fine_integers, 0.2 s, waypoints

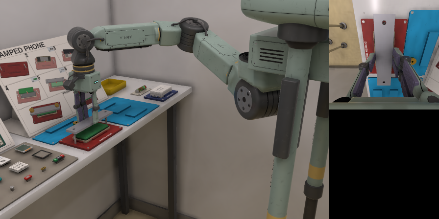R 724 175 892, 0 0 -100, 98 18 0, 40. Base. Camera -131 837 1332, 59 -72 -37, -78 -63 -2
72403,17520,89184,20124,24082,-51,3950,0,0,0

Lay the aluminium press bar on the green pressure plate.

72401,17520,88870,20120,24076,-47,3127,-5,-1,0
